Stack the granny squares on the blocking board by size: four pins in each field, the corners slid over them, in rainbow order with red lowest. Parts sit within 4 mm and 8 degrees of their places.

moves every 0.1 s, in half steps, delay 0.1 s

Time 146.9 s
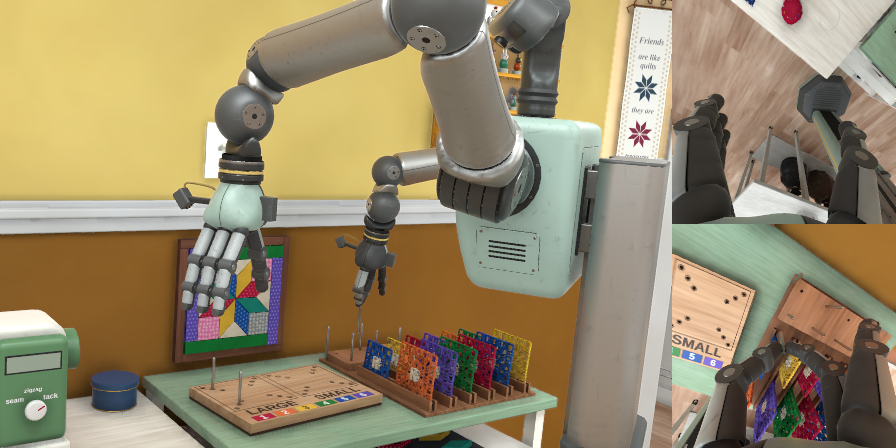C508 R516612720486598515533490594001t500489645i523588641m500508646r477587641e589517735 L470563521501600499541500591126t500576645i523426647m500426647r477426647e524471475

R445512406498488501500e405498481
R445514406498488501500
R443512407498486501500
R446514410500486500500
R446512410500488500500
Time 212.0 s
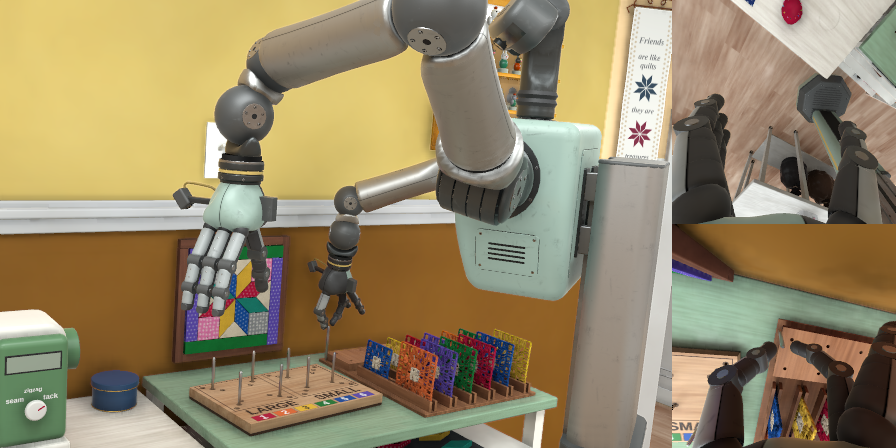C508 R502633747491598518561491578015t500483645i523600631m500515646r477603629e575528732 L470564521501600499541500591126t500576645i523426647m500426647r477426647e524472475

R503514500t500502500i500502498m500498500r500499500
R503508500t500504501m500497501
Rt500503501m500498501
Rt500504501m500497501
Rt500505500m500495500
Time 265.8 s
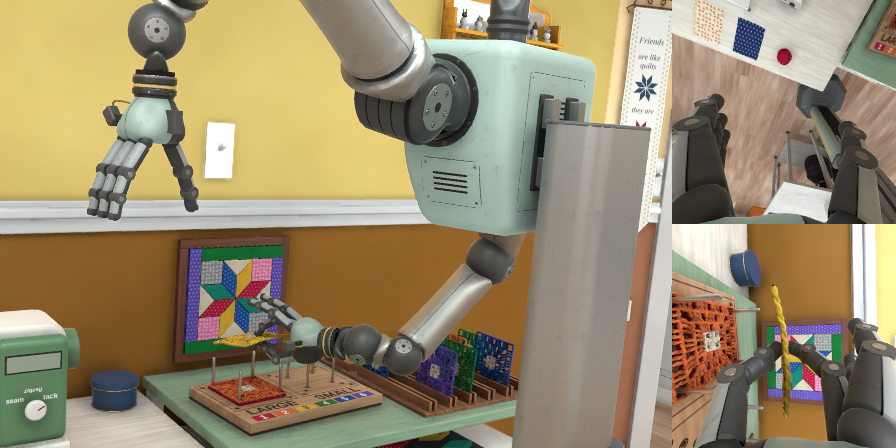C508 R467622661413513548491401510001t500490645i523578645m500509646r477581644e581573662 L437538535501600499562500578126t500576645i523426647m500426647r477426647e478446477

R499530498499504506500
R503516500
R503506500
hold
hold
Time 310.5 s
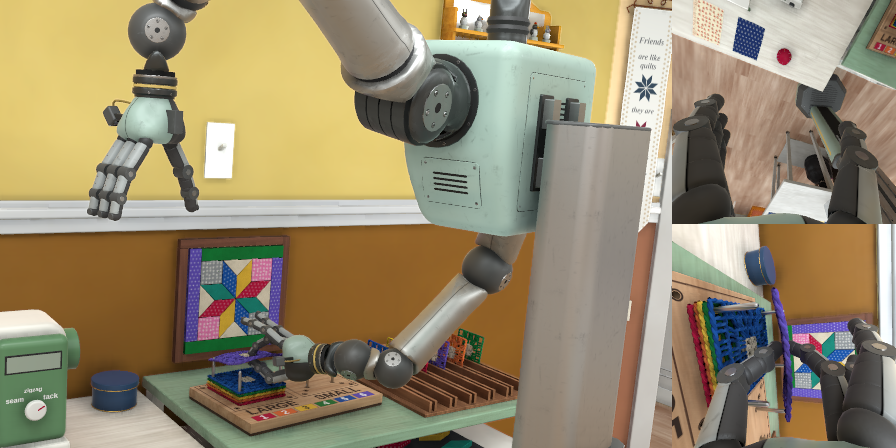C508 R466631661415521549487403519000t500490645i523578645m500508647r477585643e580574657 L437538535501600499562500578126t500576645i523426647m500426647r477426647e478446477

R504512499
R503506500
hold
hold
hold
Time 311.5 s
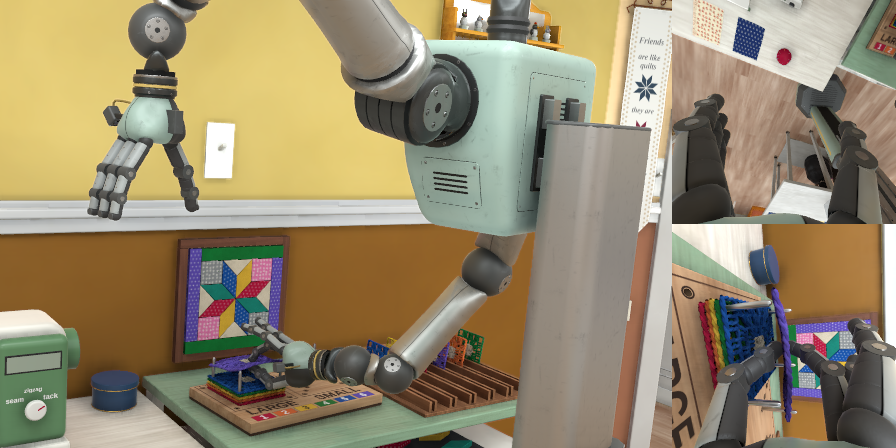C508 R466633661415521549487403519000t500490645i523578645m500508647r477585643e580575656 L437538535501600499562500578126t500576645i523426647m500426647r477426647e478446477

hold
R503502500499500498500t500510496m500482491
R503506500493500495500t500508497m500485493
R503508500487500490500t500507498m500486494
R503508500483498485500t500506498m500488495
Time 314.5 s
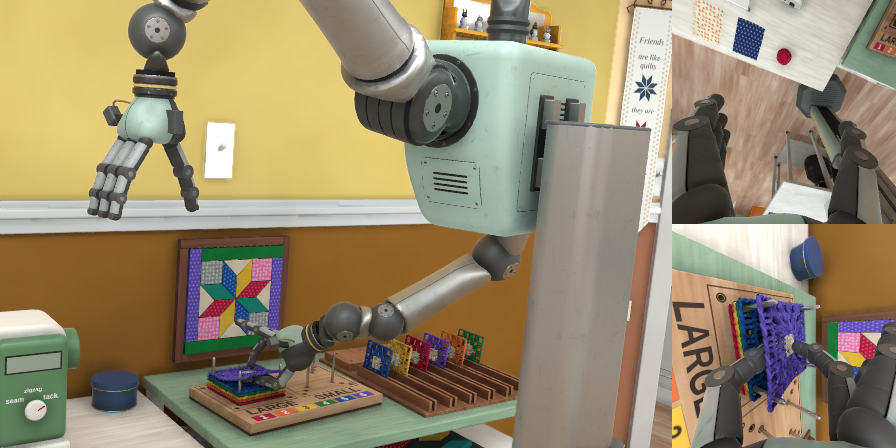C508 R468636658427560534460423550020t500480644i523602629m500517647r477597634e588570670 L437538535501600499562500578126t500576645i523426647m500426647r477426647e478446477

R527502470t500498502
R525502474r500503498
R517500483
R506498495t500499500r500504497
Rt500502499r500505496
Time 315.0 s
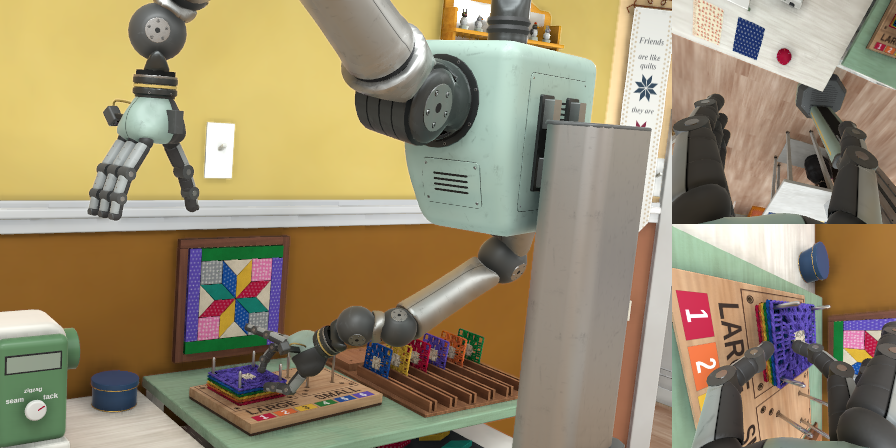C508 R473636653427560534460423550021t500479646i523602629m500517647r477598633e589570669 L437538535501600499562500578126t500576645i523426647m500426647r477426647e478446477

Rt500503499
hold
R503488500502496499500
R504476502502494496500
R506460508501488492500
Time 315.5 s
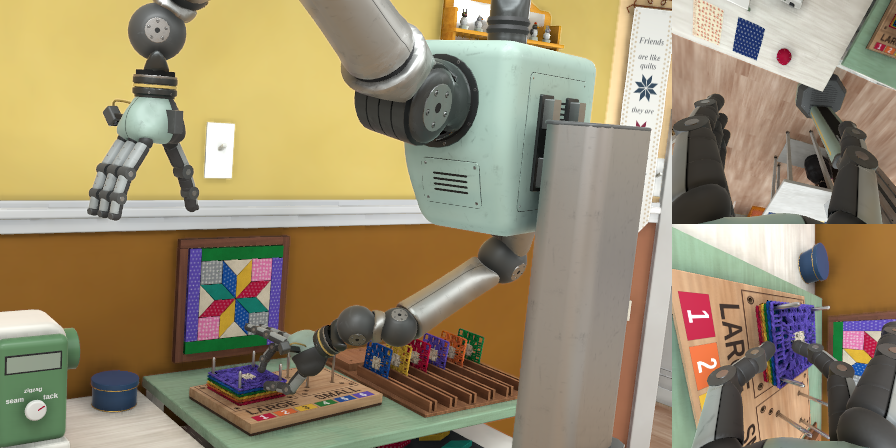C508 R473634653427560532458423549019t500481645i523602629m500517647r477602629e590569670 L437538535501600499562500578126t500576645i523426647m500426647r477426647e478446477

R514450514503482487500
R531450532505476483500
R551460547505474481500e554446570
R565476561504472479500e561438569
R576490572504470479500e565432561
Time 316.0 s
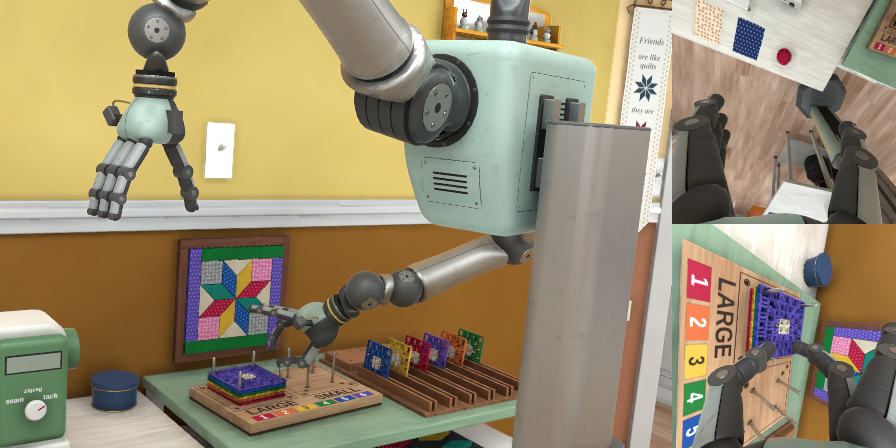C508 R483624663432570520437430534019t500481645i523602629m500517647r477603629e602557686 L437538535501600499562500578126t500576645i523426647m500426647r477426647e478446477

R584496576505470478500e560428555
R583496574504472476500e549428548
R582496575502472477500e542430543
R580496577504470479500e537432537
R582496575505470478500
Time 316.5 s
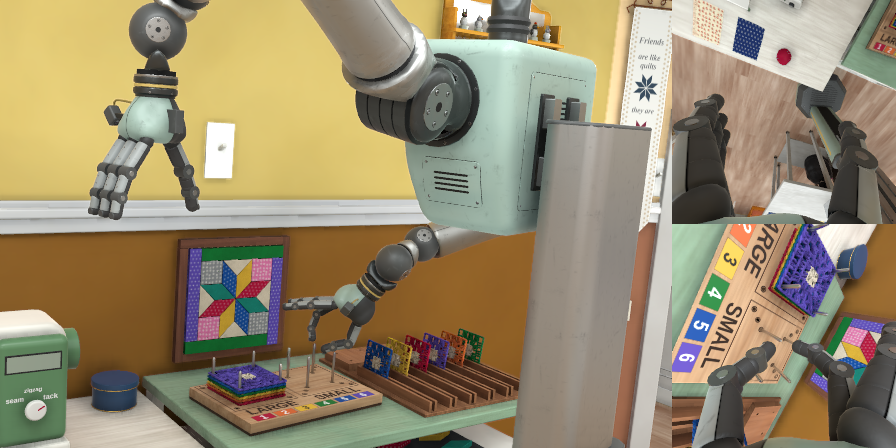C508 R503623681442581507420442512019t500481645i523602629m500517647r477603629e616538699 L437538535501600499562500578126t500576645i523426647m500426647r477426647e478446477

R582496575505472478500
R580496574505472478500
R578496574504472479500
R579494575504470476500
R578496571505472478500
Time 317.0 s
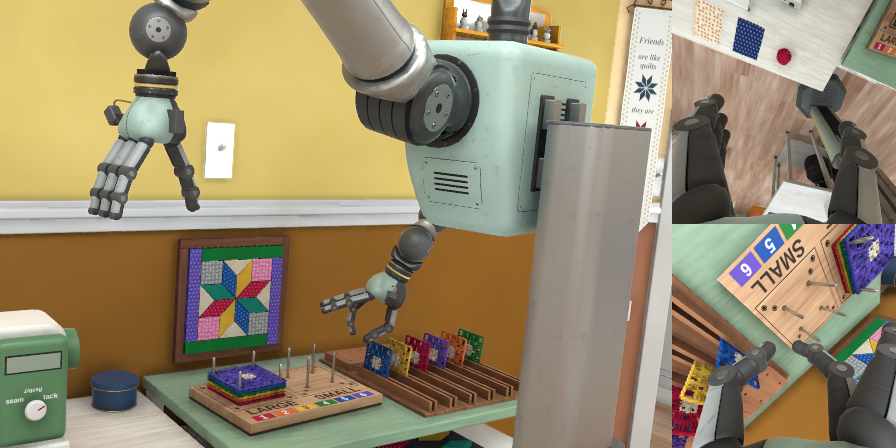C508 R525623702459591498410459486019t500481645i523602629m500517647r477603629e623525703 L437538535501600499562500578126t500576645i523426647m500426647r477426647e478446477

R580496574505472478500
R581498571505472478500
R577496569505472478500
R574496566505472481500
R565498558503476482500
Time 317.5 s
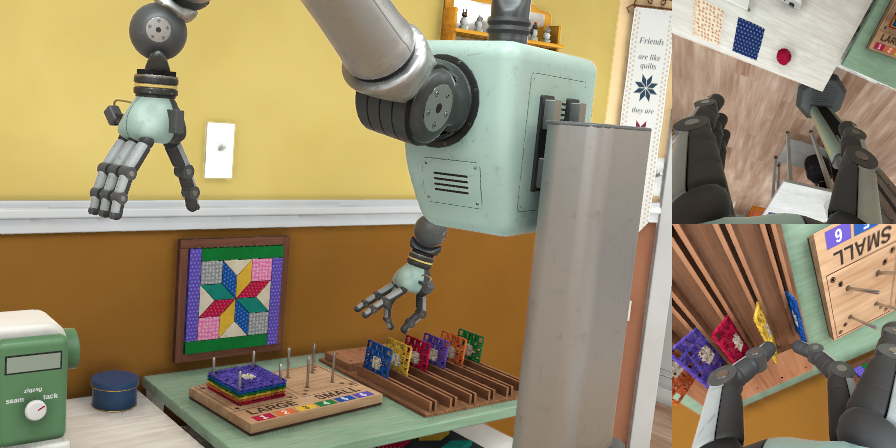C508 R546622722480598494411479459019t500481645i523602629m500517647r477603629e625518705 L437538535501600499562500578126t500576645i523426647m500426647r477426647e478446477

R555502548505480483500e483492508
R535514531504482486500
R518522516504486489500
R507520505502492493500
R503512500502496496500
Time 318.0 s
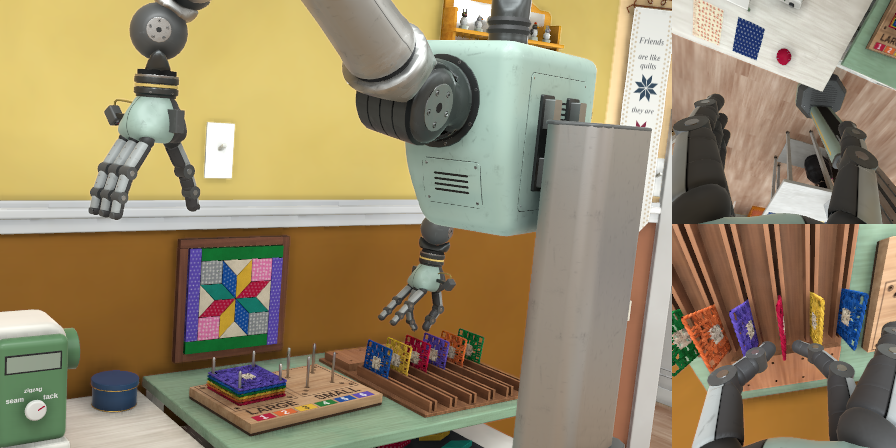C508 R557626732493600495418492443019t500481645i523602629m500517647r477603629e620519706 L437538536501600499562500578126t500576645i523426647m500426647r477426647e478446477

hold
hold
hold
hold
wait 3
R499500496
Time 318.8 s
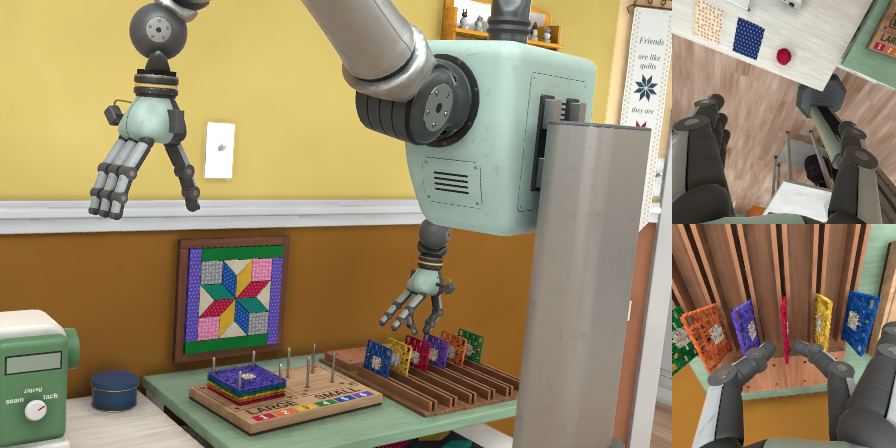C508 R557627732494600496418493443019t500481645i523602629m500517647r477603629e620520706 L437538536501600499562500578126t500576645i523426647m500426647r477426647e478446477

hold
R500498497
hold
hold
R500506500
R499514498
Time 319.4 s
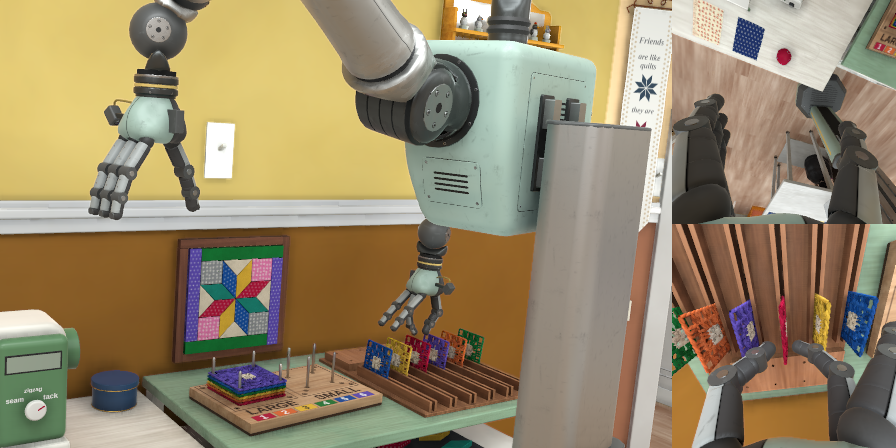C508 R557627731494600496418493443019t500481645i523602629m500517647r477603629e619520706 L437538535501600499562500578126t500576645i523426647m500426647r477426647e478446477

R499526496
R500536497
R499540498
R500534500t500503500m500498500
R500526497t500506500m500495500
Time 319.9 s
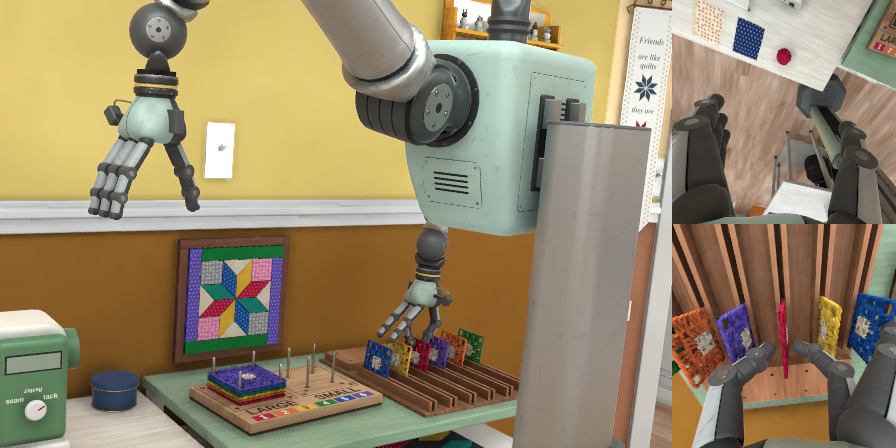C508 R556636731494600495418493443019t500481645i523602629m500517647r477603629e616525705 L437538535501600499562500578126t500576645i523426647m500426647r477426647e478446477

R503516497m500495500
Rt500506500m500495500
Rt500506500m500494500
Rt500506500m500495500
Rt500506500m500494500
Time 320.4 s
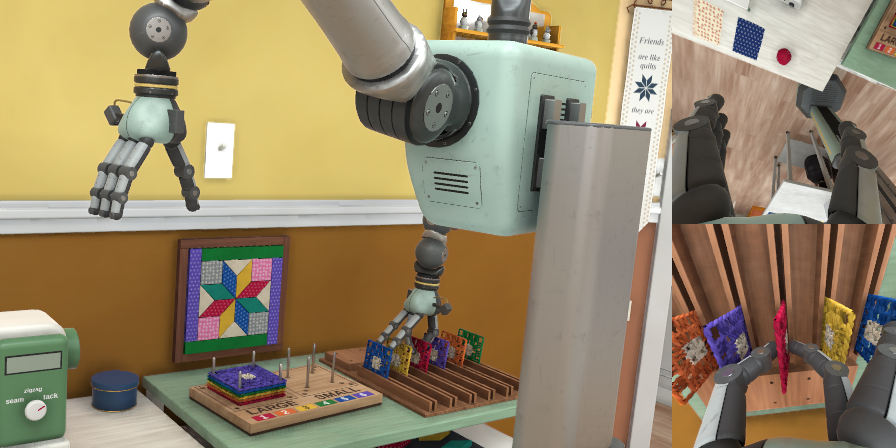C508 R556639731494600495418493443005t500488645i523602629m500511647r477603629e615526705 L437538535501600499562500578126t500576645i523426647m500426647r477426647e478446477

Rt500503498m500495497
Rt500507496i500496504m500487494r500497503
Rt500511493i500494505m500480489r500494505
R502490499t500512494i500494505r500494505
R502476499t500512494i500494505m500480490r500494505
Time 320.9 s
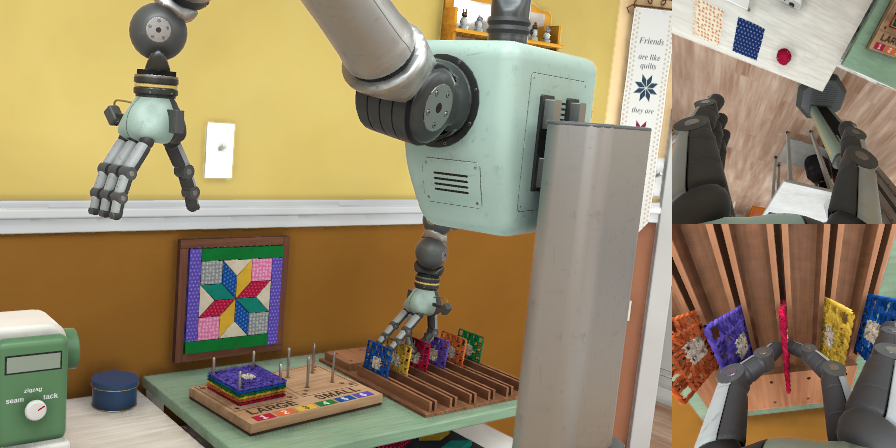C508 R556639731494600495418493443001t500491644i523599633m500509646r477599632e616526705 L437538536501600499562500578126t500576645i523426647m500426647r477426647e478446477

R502460499500502503500i500494505r500494505
R503448497501504507500i500493505r500494505
R503440497501512514500r500494504
R506438498502518522500
R507434499504522527500i500496503r500497502
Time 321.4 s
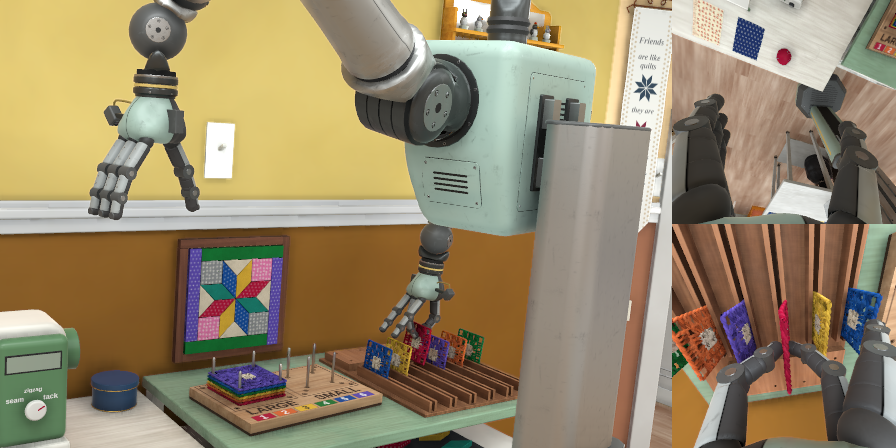C508 R556625731484599498415485449000t500491644i523590639m500509646r477590639e627517705 L437538536501600499562500578126t500576645i523426647m500426647r477426647e478446477

R506430498504524527500i500495503r500495503
R503432495503522529500
R497440493503522529500t500512495i500499500r500497502
R487456487503524529500i500499500r500497501
R475474479504522527500i500498501
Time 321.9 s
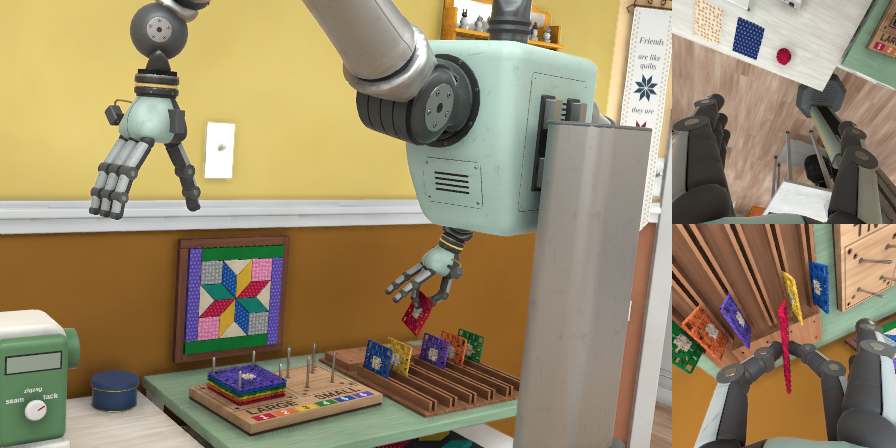C508 R556609730462592506412466466000t500491644i523585642m500509646r477586642e643501699 L437538535501600499562500578126t500576645i523426647m500426647r477426647e478446477

R466490471504522527500i500496502
R457504466503522529500i500496502r500497502
R450514461503522529500r500495502
R446516459505524529500i500497501
R446516459505524529500r500498501
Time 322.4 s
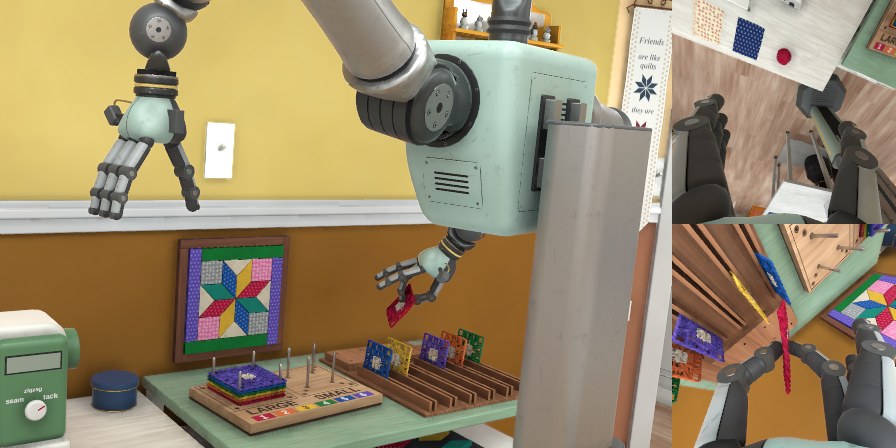C508 R544609722442579519419444484000t500491645i523581644m500509646r477580644e644504698 L437538535501600499562500578126t500576645i523426647m500426647r477426647e478446477

R446516459504522527500i500497501r500499500
R446516459504522527500
R444518456504524530500
R445518457504524530500e462588492
R446516459504522527500
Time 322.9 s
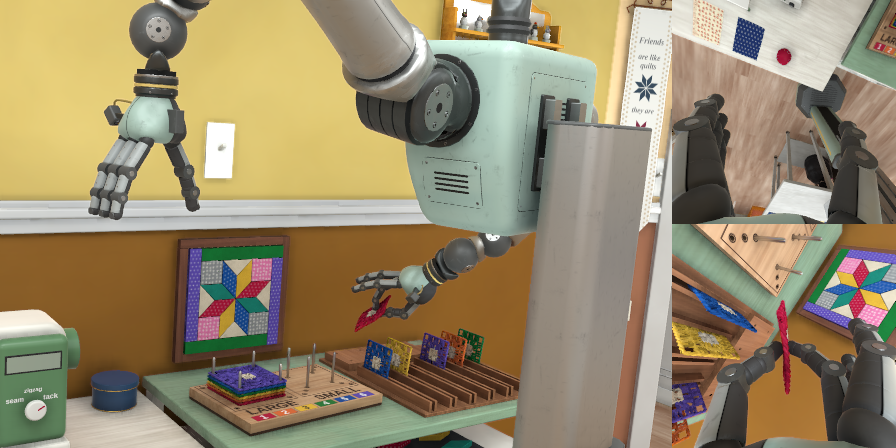C508 R528613711429561536435424500000t500491645i523578645m500509646r477578645e637523698 L437538535501600499562500578126t500576645i523426647m500426647r477426647e478446477

R443514458505522529500
R445518457505524529500
R446516459504524527500
R443516458504524527500
R443516458505524529500
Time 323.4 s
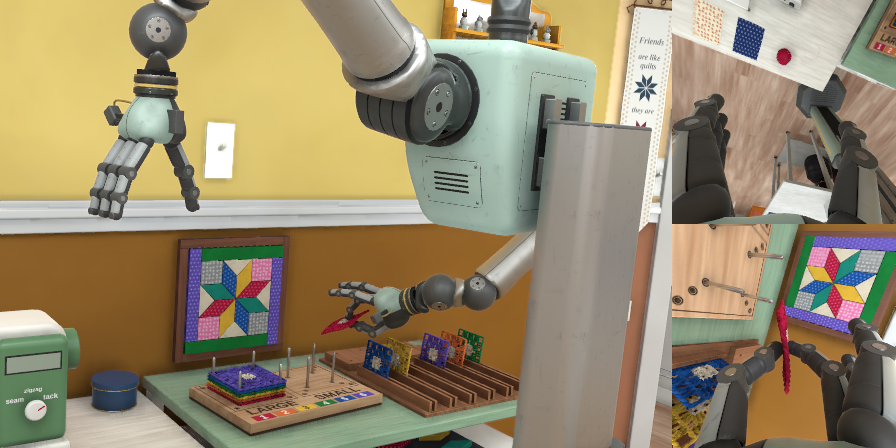C508 R513618700426541554457410509000t500491645i523578645m500509646r477578645e623552686 L437538535501600499562500578126t500576645i523426647m500426647r477426647e478446477

R445516457504524530500e424596422
R449516462504524527500e420582420
R454520465503522526500
R469526474503518523500e444556414
R487528487503514516500e464540424
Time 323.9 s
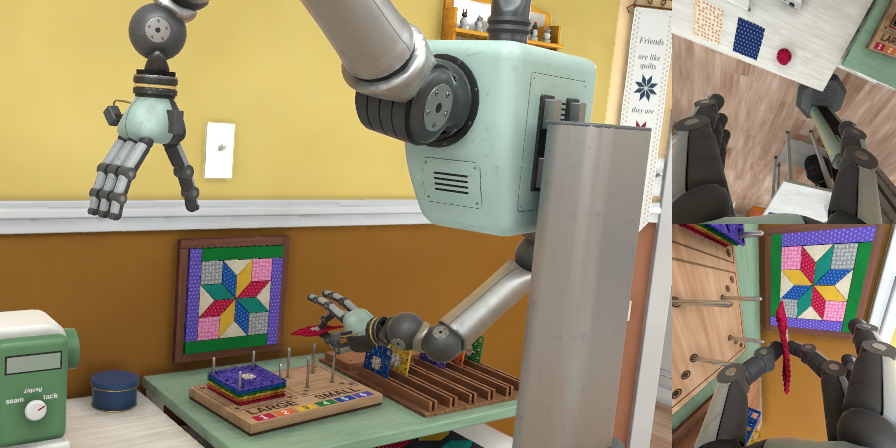C508 R498624690433519571486402513000t500491645i523578645m500509646r477578645e604573664 L437538535501600499562500578126t500576645i523426647m500426647r477426647e478446477

R499522496500510510500e483524447
R503512500e493512469
R503504500500502503500e501506482
R501500502e501504489
Re503502495
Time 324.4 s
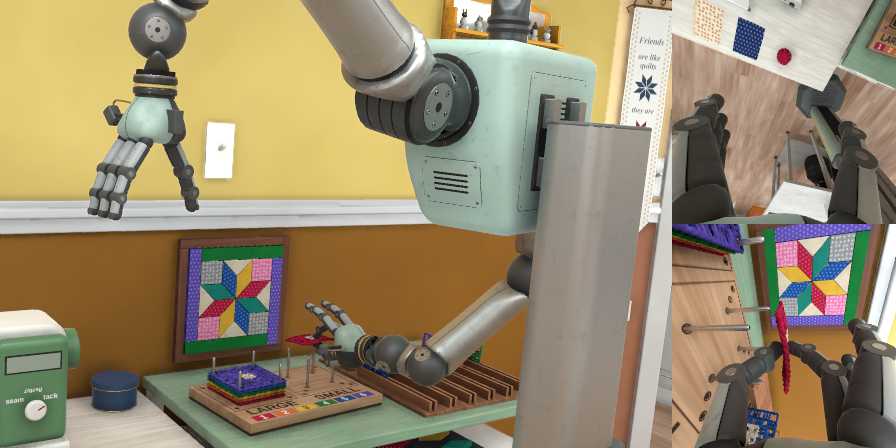C508 R497627689436515575492401513000t500491645i523578645m500509646r477578645e602576655 L437538535501600499562500578126t500576645i523426647m500426647r477426647e478446477

hold
hold
hold
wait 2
R504498502
hold
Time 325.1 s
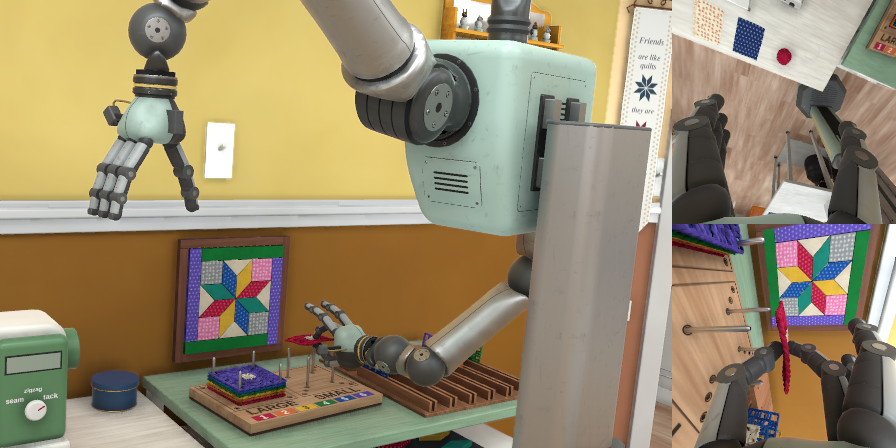C508 R497627690435515575491401513000t500491645i523578645m500509646r477578645e603577655 L437538535501600499562500578126t500576645i523426647m500426647r477426647e478446477

hold
hold
R503504500504500502500
R504510502507500505500
R503516500509500508500
R503520500510500510500
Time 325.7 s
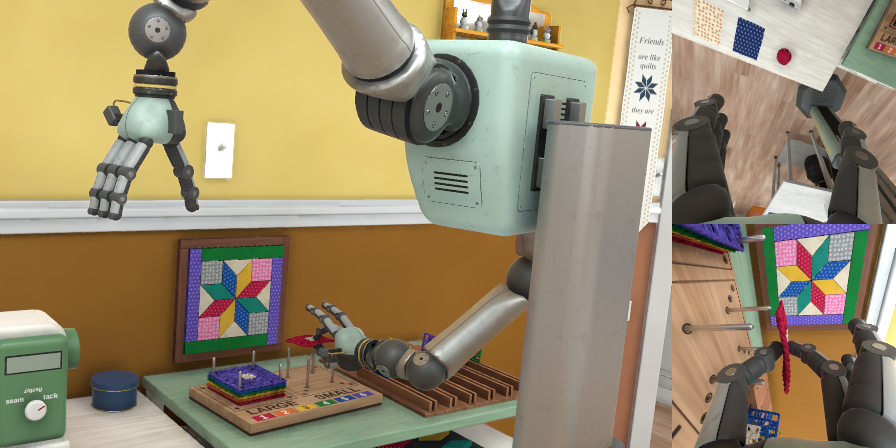C508 R498629690435510575495401508000t500491645i523578645m500509646r477578645e600578652 L437538535501600499562500578126t500576645i523426647m500426647r477426647e478446477

R503520500509498508500
R503516500505498503500
R503514500
R503514500
R503516500
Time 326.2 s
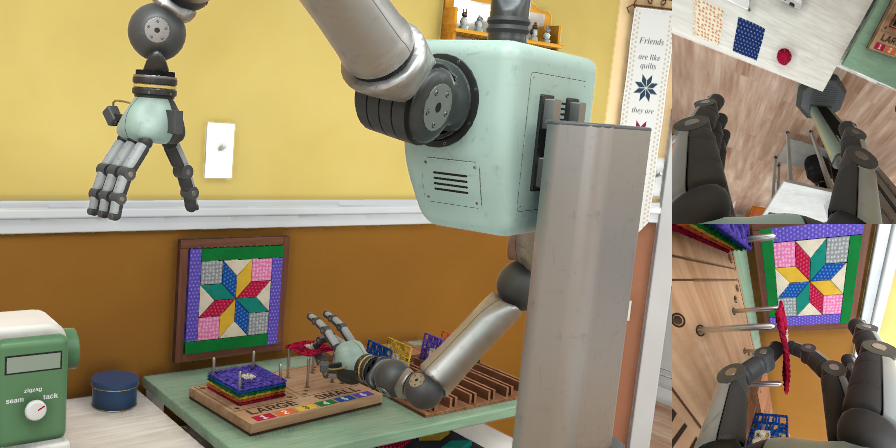C508 R498634690434504575498400504000t500491645i523578645m500509646r477578645e595579647 L437538535501600499562500578126t500576645i523426647m500426647r477426647e478446477

R503516500
R502510499
R503504500
hold
hold
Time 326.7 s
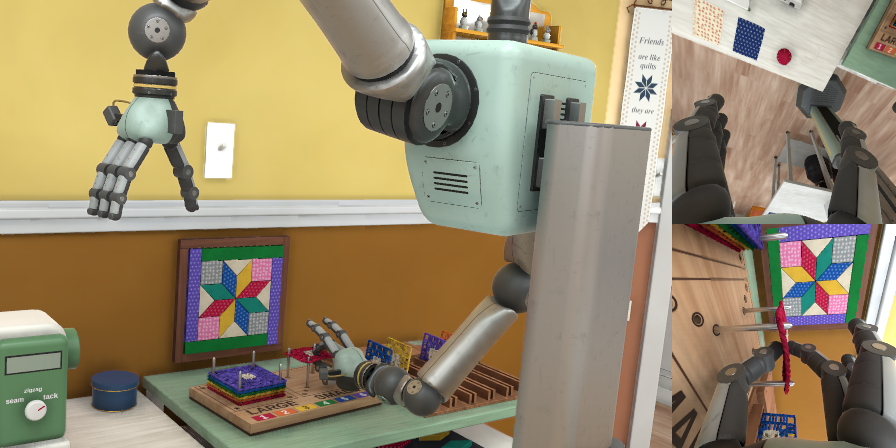C508 R498637690434504575498400504000t500491645i523578645m500509646r477578645e593580645 L437538535501600499562500578126t500576645i523426647m500426647r477426647e478446477

hold
R503506500496502498500
R502512499491502492500
R500512500484500487500
R503510503481500482500t500509496m500485493
R503506503479500484500t500503499m500495498
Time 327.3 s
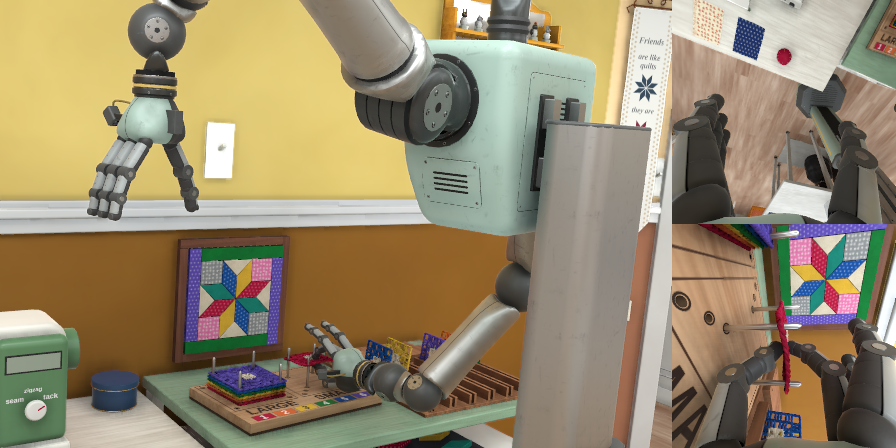C508 R497639690436515575491401513000t500491645i523578645m500509646r477578645e598579649 L437538535501600499562500578126t500576645i523426647m500426647r477426647e478446477

R500506503478500482500t500499500m500501500e526486541
R498508504478500482500
R497508505478498482500t500499500
R499508506478498482500t500499500m500500499
R501508504478500482500t500497500m500503500
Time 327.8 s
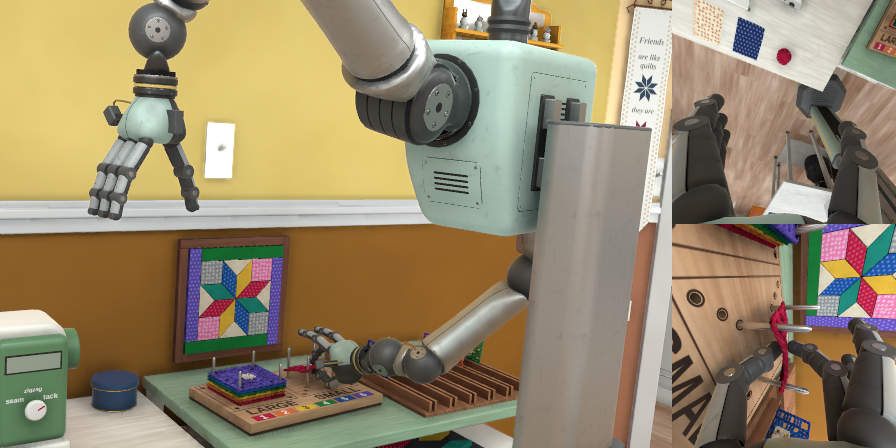C508 R497642691440541568474409532005t500489645i523578645m500511647r477578645e604575658 L437538535501600499562500578126t500576645i523426647m500426647r477426647e478446477

R504508499478500482500t500492500i500508496m500507500r500508496
R509506492481500482500t500491499i500516491m500507500r500516491
R517504483483500485500t500494500i500517490m500504500
R524502473487500490500t500498500i500516490r500513492
R525500474i500511492r500510493
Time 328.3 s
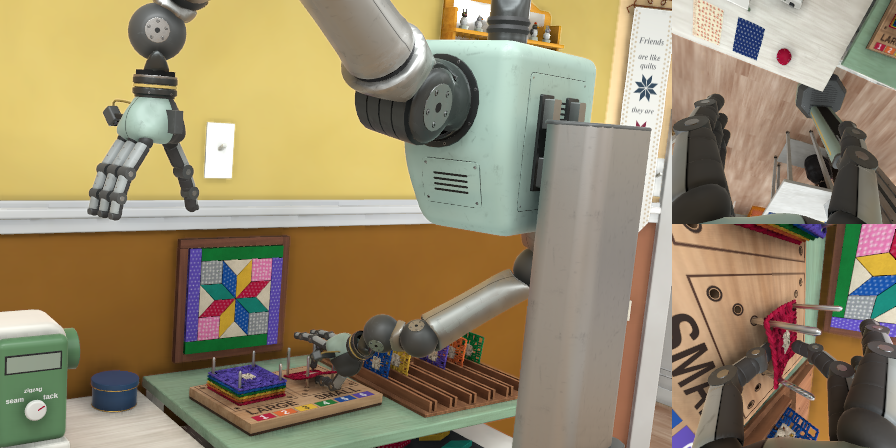C508 R499645688448562559461421548018t500482644i523593637m500517646r477592637e609573661 L437538535501600499562500578126t500576645i523426647m500426647r477426647e478446477

R521500478t500499501i500507494r500508494
R513500487i500504497r500506495
Rt500498501i500502498
hold
hold
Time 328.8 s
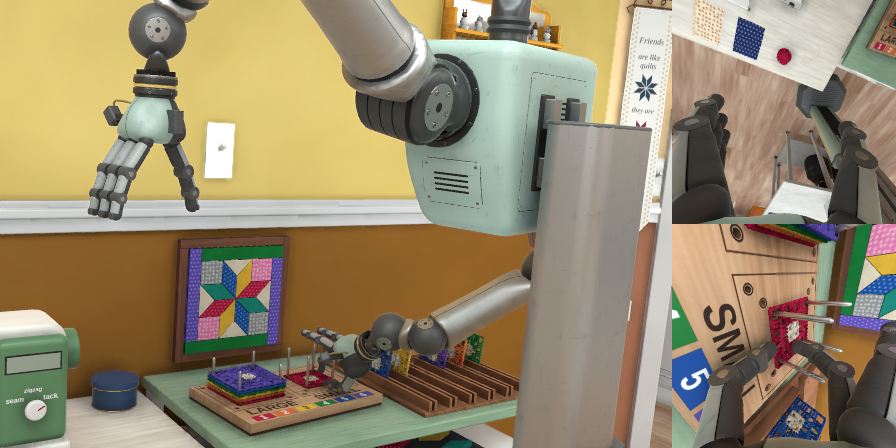C508 R503645684449563558460422549017t500483645i523602630m500517647r477601630e610573660 L437538535501600499562500578126t500576645i523426647m500426647r477426647e478446477

R503492500499496498500t500497501r500501499e501494514
R503480500499494496500
R503462503499488493500t500499500
R503446503498482488500
R509434508499478486500
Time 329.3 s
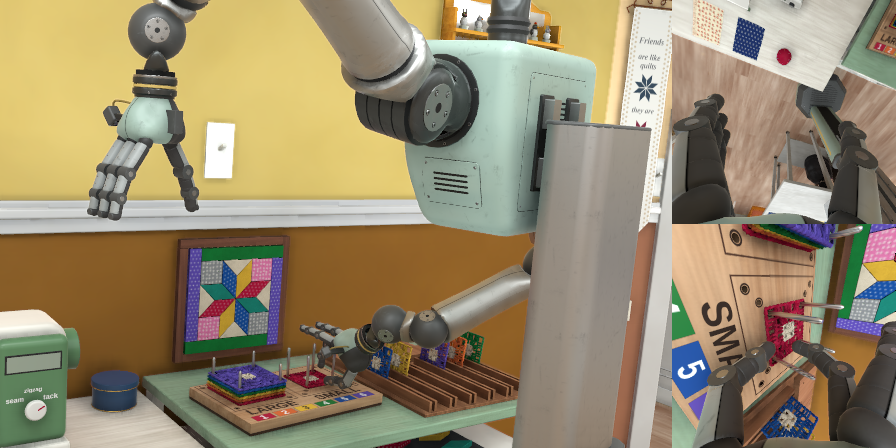C508 R503639684448566554453425546019t500481645i523602629m500517647r477602629e614569667 L437538535501600499562500578126t500576645i523426647m500426647r477426647e478446477

R517430515497474484500
R531442526498472481500
R546460538496470480500
R560478549496470480500e557428552
R572490557496470480500e550422552
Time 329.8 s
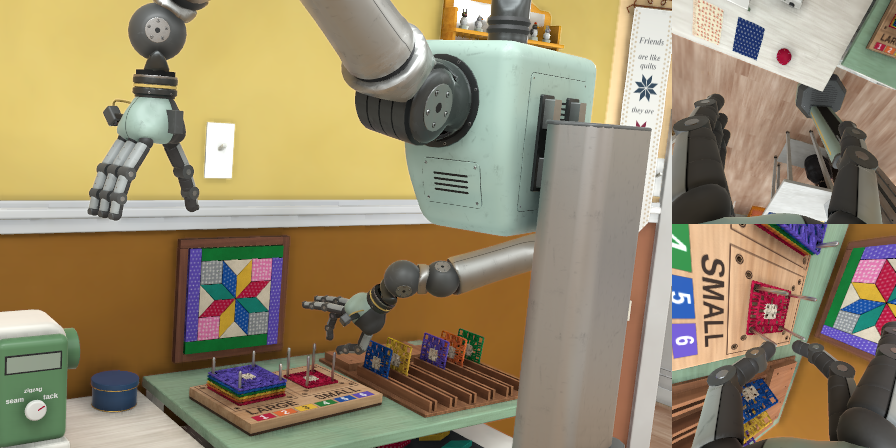C508 R510624691447575539431435532019t500481645i523602629m500517647r477602629e629554681 L437538535501600499562500578126t500576645i523426647m500426647r477426647e478446477

R577496561496470480500e540422550
R580496564495470478500
R576496562495472478500
R574496563496472480500
R575496561496470480500
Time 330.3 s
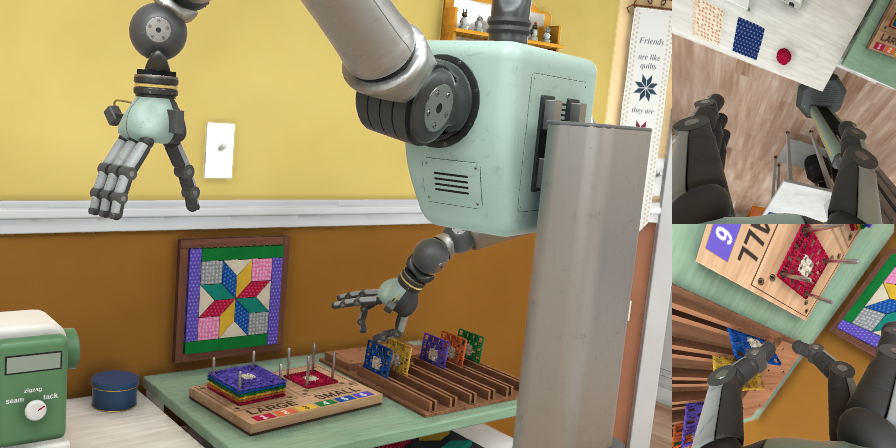C508 R530624707454586524414451511019t500481645i523602629m500517647r477602629e637533692 L437538535501600499562500578126t500576645i523426647m500426647r477426647e478446477

R575496561496470480500
R575494561496470480500
R573494559496470480500
R571496559496472480500
R572496557498472478500
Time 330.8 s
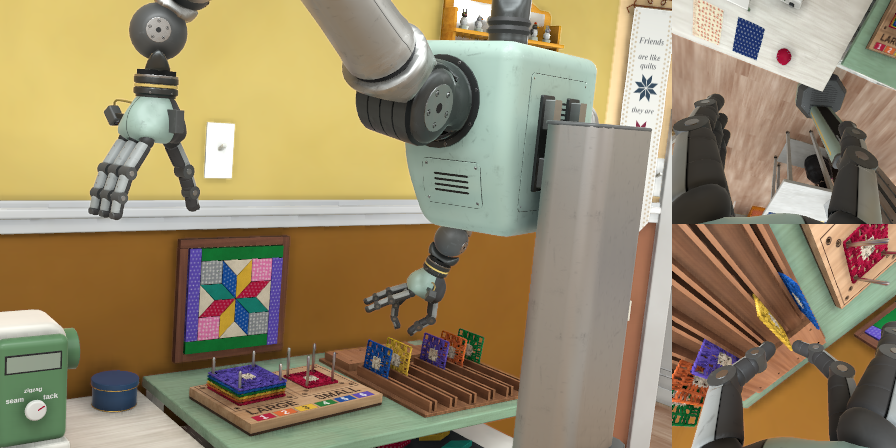C508 R551623724467594510406468485019t500481645i523602629m500517647r477602629e639521697 L437538535501600499562500578126t500576645i523426647m500426647r477426647e478446477

R572496557499472480500
R572496557498472481500
R572496557496470480500
R571494556498470478500
R562498548498474481500
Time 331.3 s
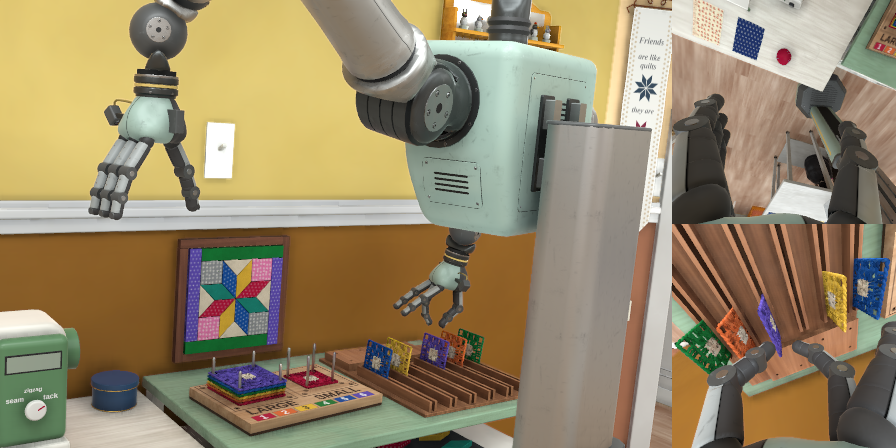C508 R571623740483599501410485460019t500481645i523602629m500517647r477602629e635519700 L437538535501600499562500578126t500576645i523426647m500426647r477426647e478446477

R550502539500478484500
R533514525500482487500
R517522512498486488500
R505518503501490492500
R503510500
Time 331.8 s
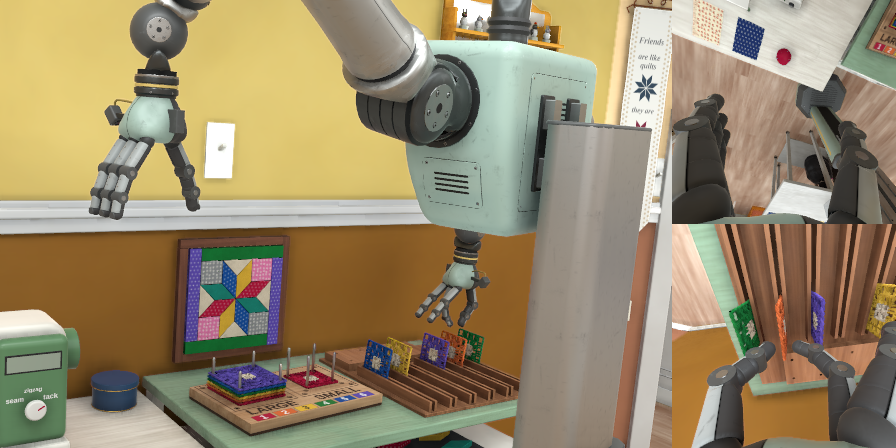C508 R581626748496600497417495444019t500481645i523602629m500517647r477602629e629524701 L437538536501600499562500578126t500576645i523426647m500426647r477426647e478446477

R502504499
R503500497500500500500
hold
hold
hold
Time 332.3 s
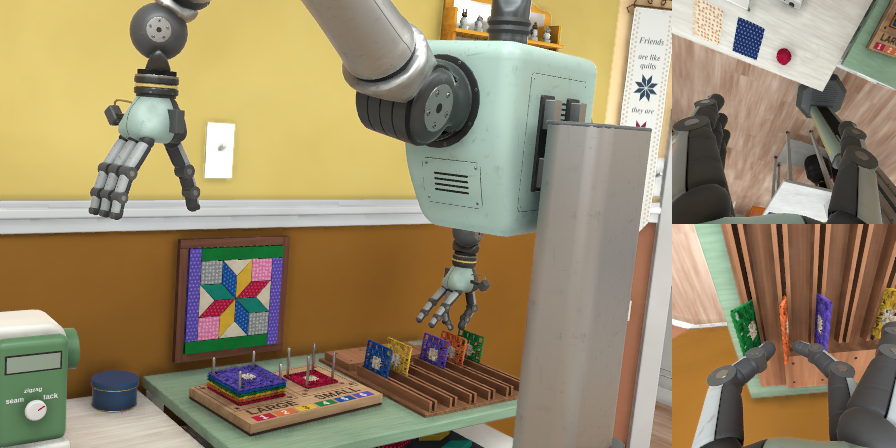C508 R581627748497600498418496443019t500481645i523602629m500517647r477602629e629524701 L437538536501600499562500578126t500576645i523426647m500426647r477426647e478446477

hold
R500498497
R499498496
R499498496
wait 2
R500506497
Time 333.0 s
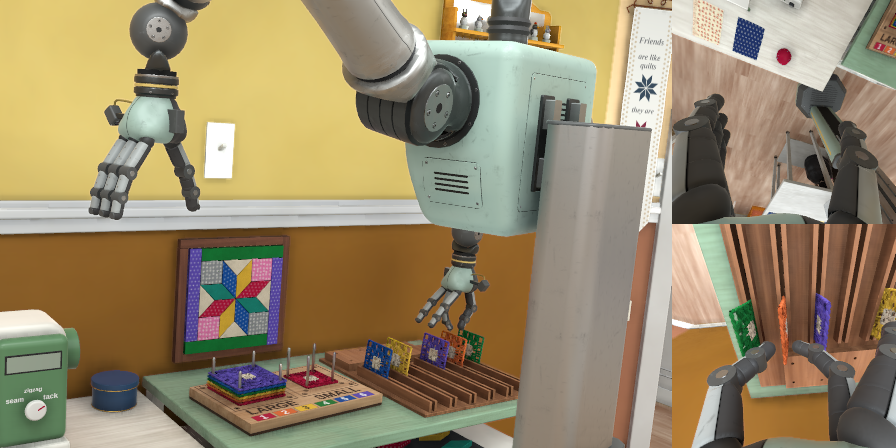C508 R580627748497600498418496443019t500481645i523602629m500517647r477602629e629524701 L437538536501600499562500578126t500576645i523426647m500426647r477426647e478446477

R500514497
R500526497
R499536498
R497540497
R497534497t500502500m500498500
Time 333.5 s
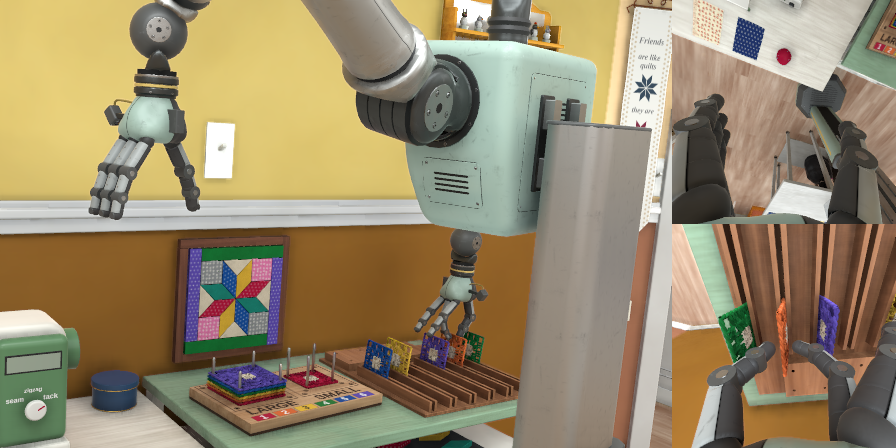C508 R580635748497600497418496443019t500481645i523602629m500517647r477602629e625529701 L437538536501600499562500578126t500576645i523426647m500426647r477426647e478446477

R500526497t500506500m500495500
R500516497
Rt500506500m500495500
R502500499t500506500m500495500
Rt500506500m500495500
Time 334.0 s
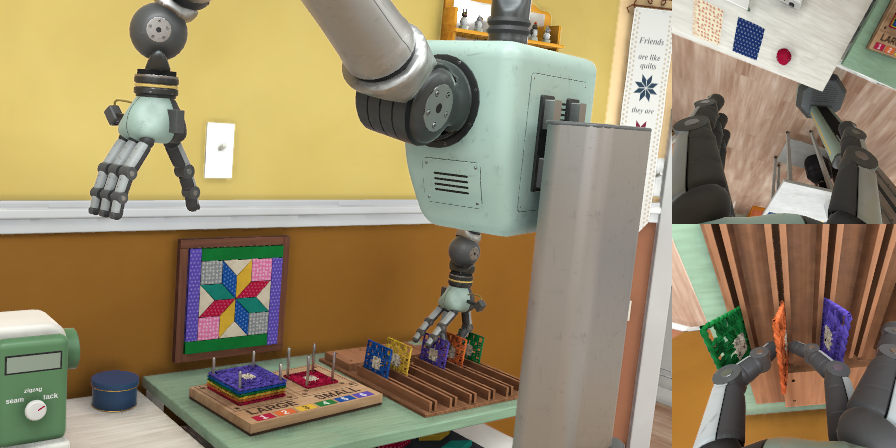C508 R580640748497600498418496443007t500487645i523602629m500512647r477602629e624531700 L437538536501600499562500578126t500576645i523426647m500426647r477426647e478446477

Rt500506500m500495500
Rt500502499m500496499
Rt500506497i500497503m500489495r500496503
R502496499t500510494i500494505m500482490r500494505
R502488499t500512494m500481490r500494505
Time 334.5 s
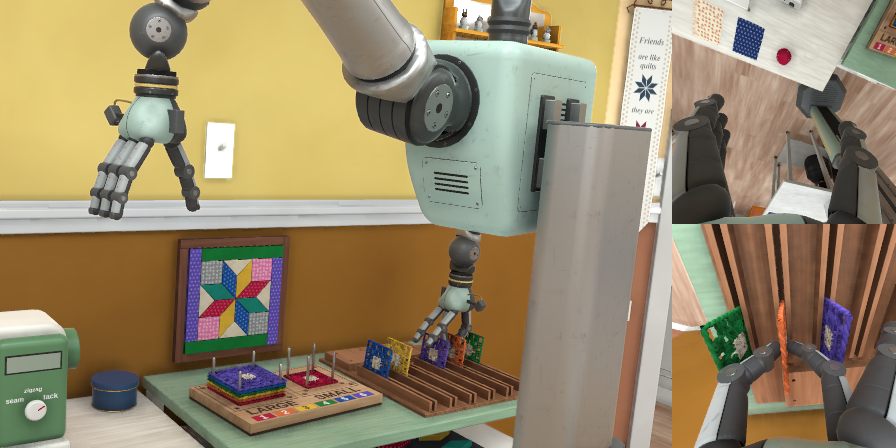C508 R580639748497600498418496443001t500490645i523599632m500509646r477599632e624531700 L437538536501600499562500578126t500576645i523426647m500426647r477426647e478446477

R500476497t500513494i500494505m500480490r500494505
R502458496500502503500i500494505m500481491r500494505
R503442497501506507500i500493505r500493505
R504430499503512513500i500493505r500493504
R506420498504516520500r500493504
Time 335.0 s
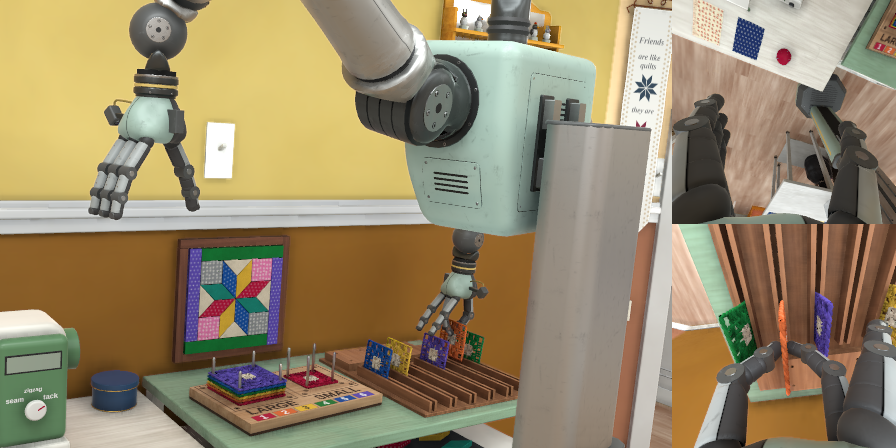C508 R580627748491600499415492447001t500491645i523590639m500509646r477590638e632523700 L437538536501600499562500578126t500576645i523426647m500426647r477426647e478446477

R507410499503520526500i500495503r500493504
R504406499503522529500i500497502r500493504
R498412494504522530500r500493504
R490422488503520529500i500498501r500493503
R474446477503520526500
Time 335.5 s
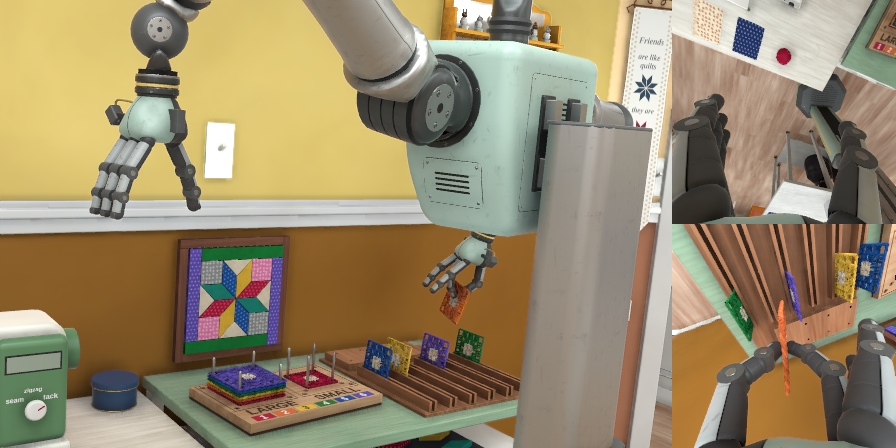C508 R579602746466594507411470466001t500491645i523586642m500509646r477579644e645491698 L437538535501600499562500578126t500576645i523426647m500426647r477426647e478446477

R457470466503520526500
R438498452503518526500i500498501
R428516445503518523500
R420526439503518523500
R417528439503518523500
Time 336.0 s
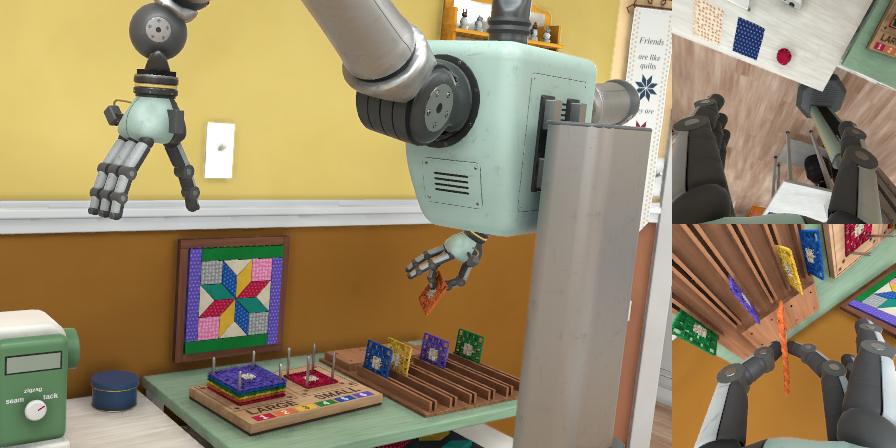C508 R561604734449585516414452480001t500491645i523584643m500509646r477577645e646489697 L437538535501600499562500578126t500576645i523426647m500426647r477426647e478446477

R418526440503518523500
R418526437504518525500
R418526437503518526500
R418528437503520526500
R417528439504522527500
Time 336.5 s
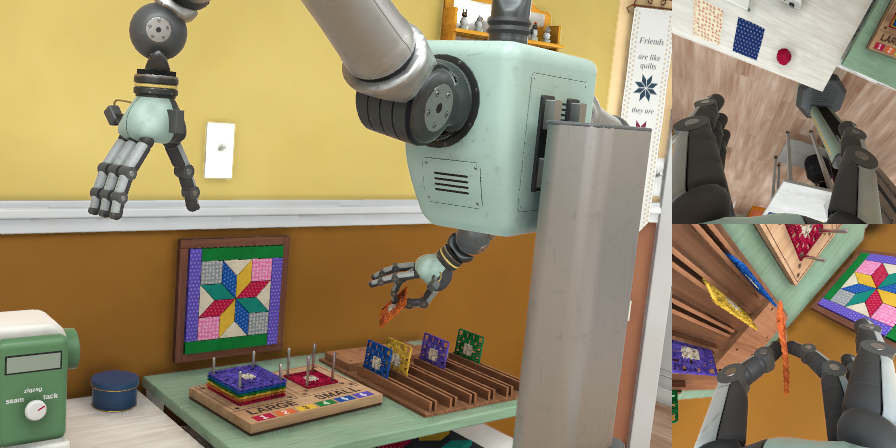C508 R538611718435570529425434493001t500491645i523583643m500509646r477577645e644511697 L437538535501600499562500578126t500576645i523426647m500426647r477426647e478446477

R421526440504522527500
R424526441504522527500e470624463
R425526442504522530500
R430522448504522530500
R438522452504524527500
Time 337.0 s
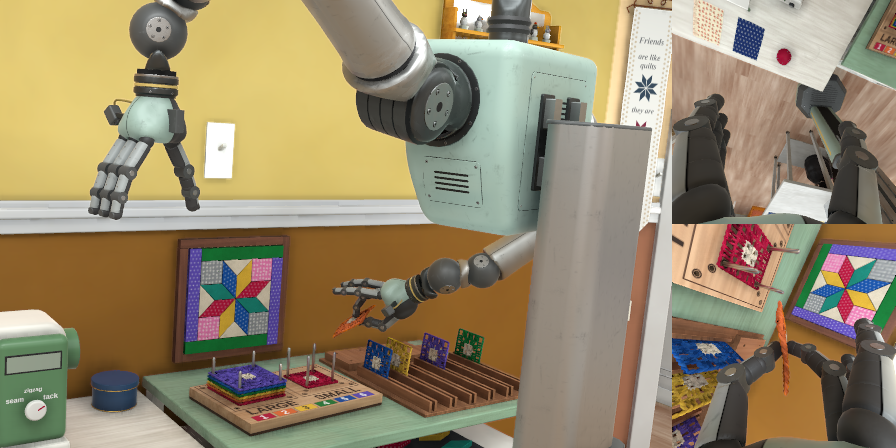C508 R515618702427549547447415507001t500491645i523583643m500509646r477577645e636545685 L437538535501600499562500578126t500576645i523426647m500426647r477426647e478446477

R445518457505524529500
R453516461505522529500
R457516466504522527500
R459514469504524527500
R463514471504524530500
